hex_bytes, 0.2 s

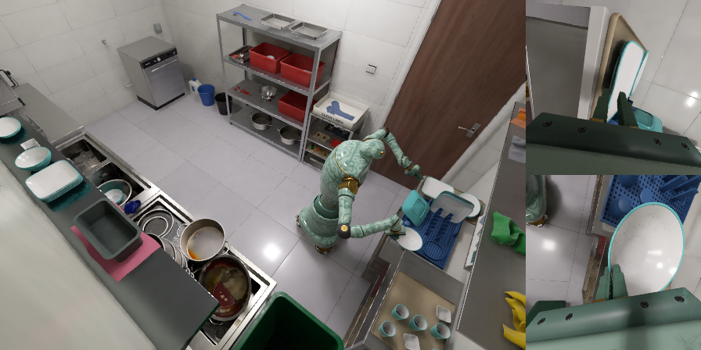R 866 1513 754, 40 92 -1, 91 -40 -13, 2. L 1328 1638 1351, 71 46 -52, 38 -89 -27, 16. Base. Camera 2499, 1 76 65, 100 -1 0

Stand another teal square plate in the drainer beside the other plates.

7FF806806800800800FFF8017FF808800800800DB36CB7DA7FA
